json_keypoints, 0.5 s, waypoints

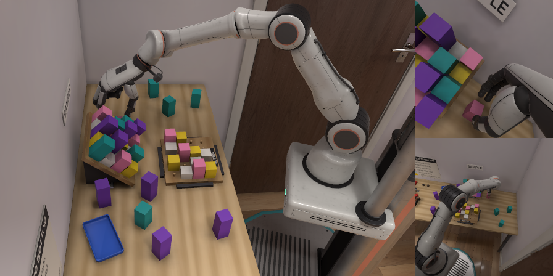R 801 -18 82, 2 1 -100, 91 41 3, 46, tips 21 33 177, 34 100 178, 9 100 178, -14 57 94, -30 55 84. Base. Camera 381 932 892, 8 -75 -66, -97 -20 12
{"arm": {"points": [798.6, -19.4, 202.2, 771.4, -31.3, 81.4, 831.4, -4.3, 83.1], "thumb": [21.2, 33.1, 176.7], "index": [33.8, 100.2, 177.9], "middle": [9.0, 100.2, 177.8], "ring": [-14.0, 57.1, 94.0], "little": [-30.3, 55.3, 84.3]}, "base": [0.0, 0.0, 0.000]}

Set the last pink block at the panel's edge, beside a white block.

{"arm": {"points": [800.6, -16.3, 181.2, 778.3, -26.2, 60.5, 829.5, -3.6, 62.1], "thumb": [21.3, 38.4, 176.7], "index": [33.8, 95.2, 177.9], "middle": [9.0, 94.9, 177.8], "ring": [-14.1, 57.2, 94.0], "little": [-29.9, 55.3, 83.9]}, "base": [-0.1, -0.1, 0.000]}
